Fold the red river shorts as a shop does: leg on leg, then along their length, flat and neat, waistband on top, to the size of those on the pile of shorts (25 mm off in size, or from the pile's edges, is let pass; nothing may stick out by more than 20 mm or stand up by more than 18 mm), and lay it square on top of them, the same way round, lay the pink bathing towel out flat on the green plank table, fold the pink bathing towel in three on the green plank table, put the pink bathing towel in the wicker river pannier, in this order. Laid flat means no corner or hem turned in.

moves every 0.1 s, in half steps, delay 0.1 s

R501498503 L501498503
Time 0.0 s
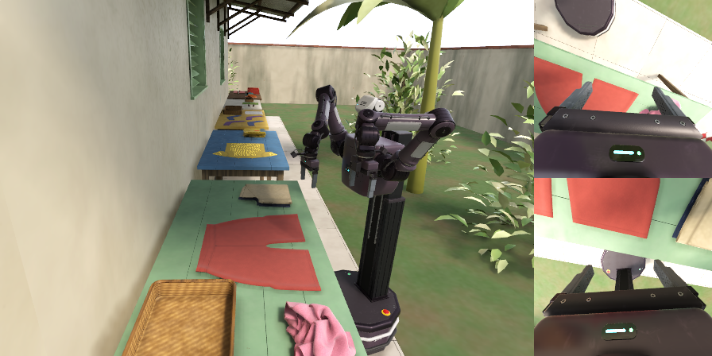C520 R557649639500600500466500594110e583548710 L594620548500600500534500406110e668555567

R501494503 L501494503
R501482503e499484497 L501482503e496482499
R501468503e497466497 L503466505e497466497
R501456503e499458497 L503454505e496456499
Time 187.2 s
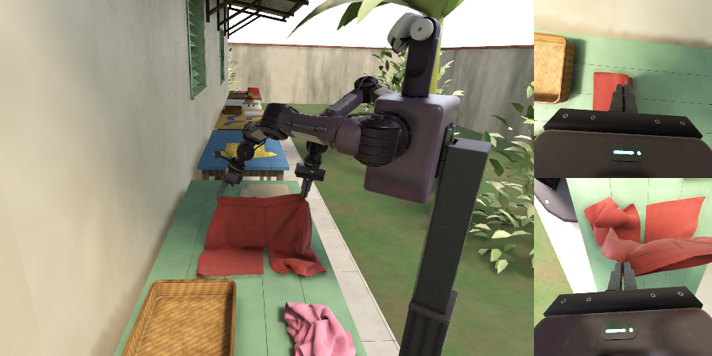C520 R541633562482598499402482494004e605529603 L455633557450587497494500600002e510544494

B529465500
B534459500
B537456500
B539454501
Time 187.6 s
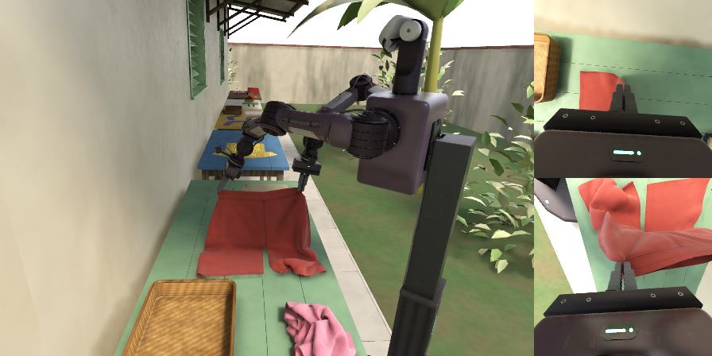C520 R540633581483598499402483494004e604529622 L453633576450587497494500600002e509545513

B538455501
B534459501
B529465500
B524472500
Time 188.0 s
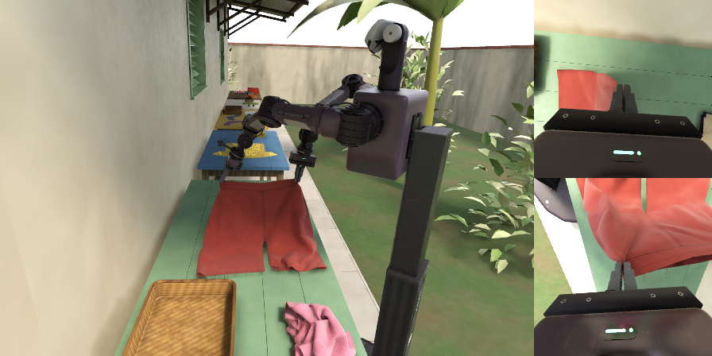C520 R538634608482598498402482493004e602529648 L452634602450587496494501600002e507544538

B516481500
B507491500
hold
hold
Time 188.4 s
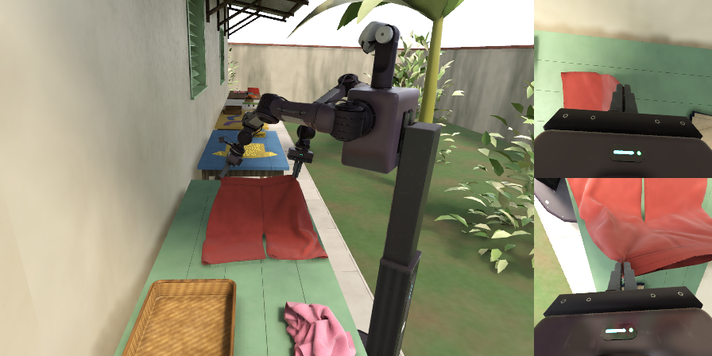C520 R538634620482598498402482494004e602529659 L451634615450587496494501600002e506544549

hold
hold
hold
hold
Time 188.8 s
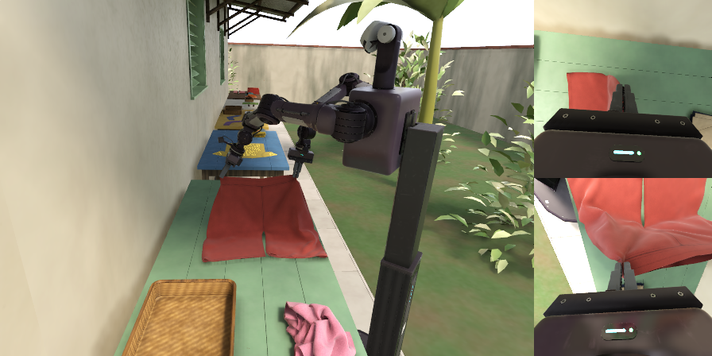C520 R538633617482598499402482493004e602529659 L451633612450587497494500600002e507544550

hold
hold
hold
hold
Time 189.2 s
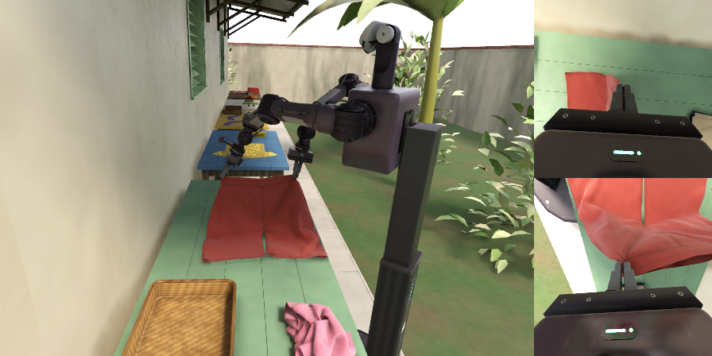C520 R538633619482598498402482493004e602529659 L451633614450587496494501600002e507544550

L501498496
R500504500 L503504499
R503514499e498518499 L503514499e506524506
R503524499e500530500 L501526496e504536506
